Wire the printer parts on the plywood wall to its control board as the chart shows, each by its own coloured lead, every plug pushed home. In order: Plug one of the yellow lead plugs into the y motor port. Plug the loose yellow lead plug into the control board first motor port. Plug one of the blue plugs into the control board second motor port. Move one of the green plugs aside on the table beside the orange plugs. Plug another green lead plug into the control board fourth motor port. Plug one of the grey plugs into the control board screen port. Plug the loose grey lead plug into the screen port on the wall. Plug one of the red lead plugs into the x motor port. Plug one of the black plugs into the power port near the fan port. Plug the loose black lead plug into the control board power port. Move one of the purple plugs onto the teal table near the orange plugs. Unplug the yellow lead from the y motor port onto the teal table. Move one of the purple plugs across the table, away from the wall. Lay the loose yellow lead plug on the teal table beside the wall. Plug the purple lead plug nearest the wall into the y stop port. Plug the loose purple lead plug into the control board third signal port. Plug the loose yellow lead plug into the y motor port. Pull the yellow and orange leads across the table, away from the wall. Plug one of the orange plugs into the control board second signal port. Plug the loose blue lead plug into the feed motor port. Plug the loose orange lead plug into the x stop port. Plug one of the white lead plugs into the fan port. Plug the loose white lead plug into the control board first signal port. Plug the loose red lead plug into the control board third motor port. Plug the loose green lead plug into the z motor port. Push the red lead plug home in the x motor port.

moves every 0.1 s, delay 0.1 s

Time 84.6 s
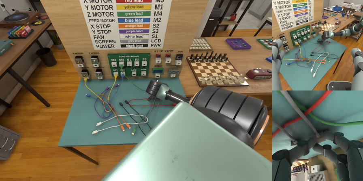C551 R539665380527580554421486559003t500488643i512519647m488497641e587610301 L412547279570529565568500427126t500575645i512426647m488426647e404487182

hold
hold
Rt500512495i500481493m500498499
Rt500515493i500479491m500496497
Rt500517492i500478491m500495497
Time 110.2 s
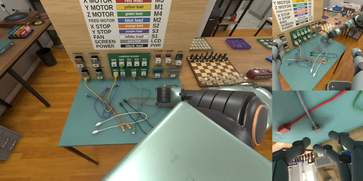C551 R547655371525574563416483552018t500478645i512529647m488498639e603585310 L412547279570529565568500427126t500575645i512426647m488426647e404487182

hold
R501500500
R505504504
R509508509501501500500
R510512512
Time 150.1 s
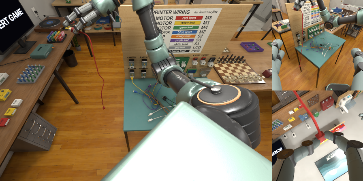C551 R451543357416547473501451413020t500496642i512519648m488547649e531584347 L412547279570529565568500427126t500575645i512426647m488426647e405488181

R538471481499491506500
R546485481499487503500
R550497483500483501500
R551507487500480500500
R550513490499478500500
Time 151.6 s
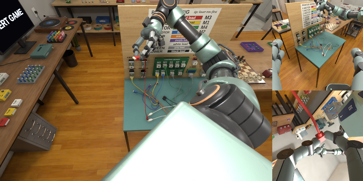C551 R501565344452538421562451438020t500496642i512519648m488547649e581575339 L412547279570529565568500427126t500575645i512426647m488426647e404487181

R502499497500500500500
hold
R501499498
hold
hold
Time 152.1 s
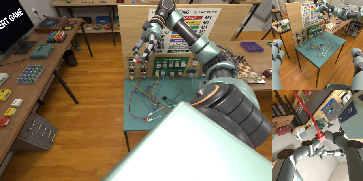C551 R501567344452538421562451439020t500496642i512519648m488547649e581576339 L412546279570529565568500427126t500575645i512426647m488426647e404488181

hold
hold
hold
hold
hold
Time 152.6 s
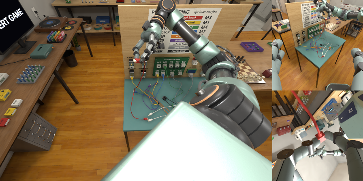C551 R501567344452538421562451439020t500496642i512519648m488547649e581576339 L412547279570529565568500427126t500575645i512426647m488426647e404487181

hold
hold
hold
hold
hold
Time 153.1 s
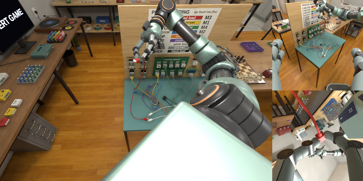C551 R501567344452538421562451439020t500496642i512519648m488547649e581576339 L412547279570529565568500427126t500575645i512426647m488426647e404487181

R499487496500501500500
R496474494500503501500
R494462491500505501500
R493456490499507501500
R492453489499507501500
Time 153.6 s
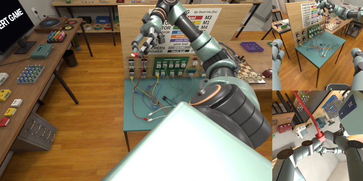C551 R500558343449538423560452436020t500496642i512519648m488547649e581573340 L412547279570529565568500427126t500575645i512426647m488426647e404487181

R492454490499507502500
R493461491499505502500
R495471493499504501500
R498483496
hold
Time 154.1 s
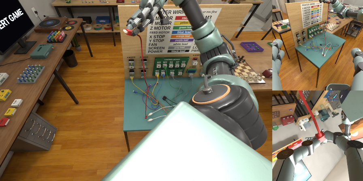C551 R496537339440536428554452431020t500496642i512519648m488547649e577569344 L412547279570529565568500427126t500575645i512426647m488426647e404487181

R501499498
hold
hold
hold
R501500498
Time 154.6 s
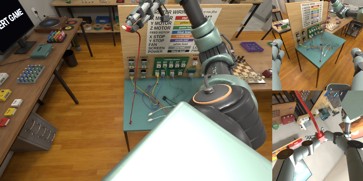C551 R495536339440536429553452431020t500496642i512519648m488547649e576569344 L412547279570529565568500427126t500575645i512426647m488426647e404488181

R501500497
R501500497
hold
hold
hold
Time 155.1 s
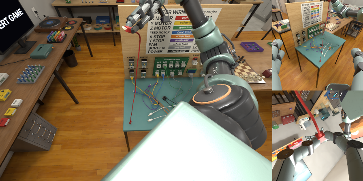C551 R495536338440536429553452431020t500496642i512519648m488547649e577569344 L412547279570529565568500427126t500575645i512426647m488426647e404488181

hold
B499499500
B494493500
B484482500
B473469500
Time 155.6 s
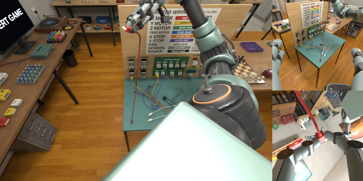C551 R496536338440536429553451431020t500496642i512519648m488547649e578569344 L412547279570529565568500427126t500575645i512426647m488426647e405487181

B466461500
B463456499
B464458499
B467462500
B475472500
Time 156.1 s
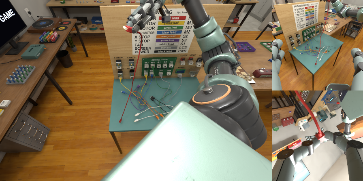C551 R496536338440536429553452430020t500496642i512519648m488547649e576568344 L412546278570529565568500427126t500575645i512426647m488426647e402487181

B486483500
hold
hold
hold
hold
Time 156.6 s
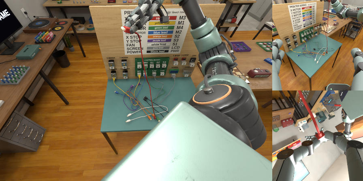C551 R495536338440536429553452431020t500496642i512519648m488547649e575569344 L411547279570529565568500427126t500575645i512426647m488426647e403488181

hold
hold
hold
hold
hold
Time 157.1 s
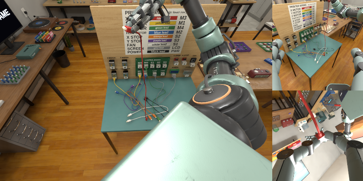C551 R495536338440536429553452431020t500496642i512519648m488547649e576568344 L412546279570529565568500427126t500575645i512426647m488426647e403487181

hold
hold
hold
hold
hold
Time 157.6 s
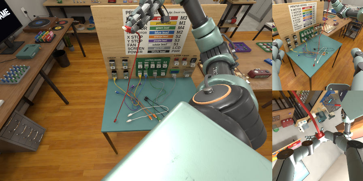C551 R495536338440536429553452431020t500496642i512519648m488547649e577569344 L412547279570529565568500427126t500575645i512426647m488426647e404487181

hold
hold
hold
hold
hold
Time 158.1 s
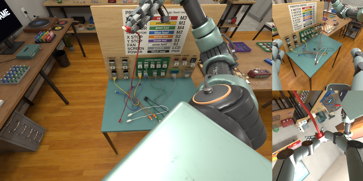C551 R495536338440536429553452431020t500496642i512519648m488547649e577569344 L412547279570529565568500427126t500575645i512426647m488426647e404487181

hold
hold
hold
hold
hold
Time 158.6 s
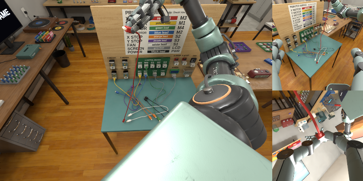C551 R495536338440536429553452431020t500496642i512519648m488547649e577569344 L412547279570529565568500427126t500575645i512426647m488426647e404488181

hold
hold
hold
hold
hold
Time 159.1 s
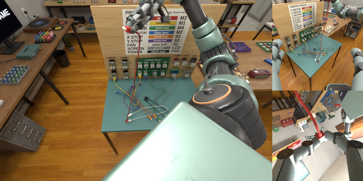C551 R495536338440536429553452431020t500496642i512519648m488547649e577569344 L412547279570529565568500427126t500575645i512426647m488426647e404488181

hold
hold
hold
hold
hold
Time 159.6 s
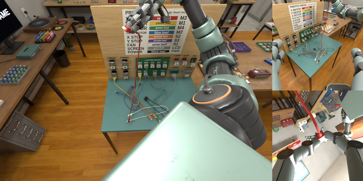C551 R495536338440536429553452431020t500496642i512519648m488547649e577569344 L412547279570529565568500427126t500575645i512426647m488426647e404487181

hold
hold
hold
hold
hold
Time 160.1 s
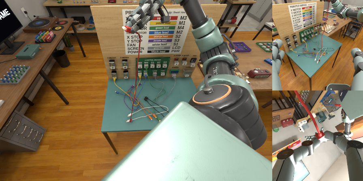C551 R495536338440536429553452431020t500496642i512519648m488547649e577569344 L412547279570529565568500427126t500575645i512426647m488426647e404487181

hold
hold
hold
hold
hold
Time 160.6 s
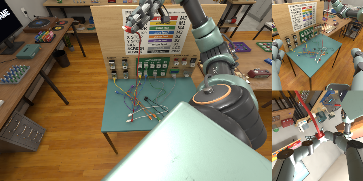C551 R495536338440536429553452431020t500496642i512519648m488547649e577569344 L412547279570529565568500427126t500575645i512426647m488426647e404487181

hold
hold
hold
hold
hold
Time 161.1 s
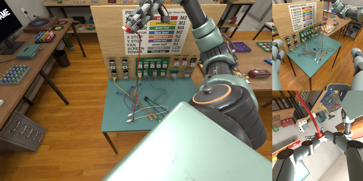C551 R495536338440536429553452431020t500496642i512519648m488547649e577569344 L412547279570529565568500427126t500575645i512426647m488426647e404487181

hold
hold
hold
hold
hold
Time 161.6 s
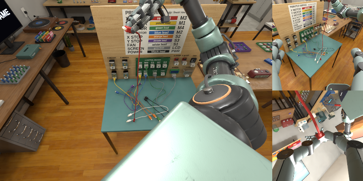C551 R495536338440536429553452431020t500496642i512519648m488547649e577569344 L412547279570529565568500427126t500575645i512426647m488426647e404487181

hold
hold
hold
hold
hold
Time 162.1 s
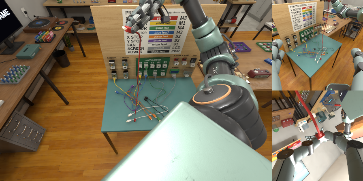C551 R495536338440536429553452431020t500496642i512519648m488547649e577569344 L412547279570529565568500427126t500575645i512426647m488426647e404487181

hold
hold
hold
hold
hold
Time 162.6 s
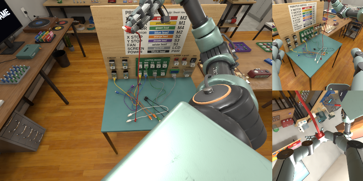C551 R495536338440536429553452431020t500496642i512519648m488547649e577569344 L412547279570529565568500427126t500575645i512426647m488426647e404487181

hold
hold
hold
hold
hold
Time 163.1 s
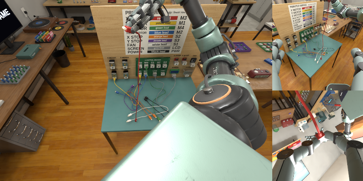C551 R495536338440536429553452431020t500496642i512519648m488547649e577569344 L412547279570529565568500427126t500575645i512426647m488426647e404487181

hold
hold
hold
hold
hold
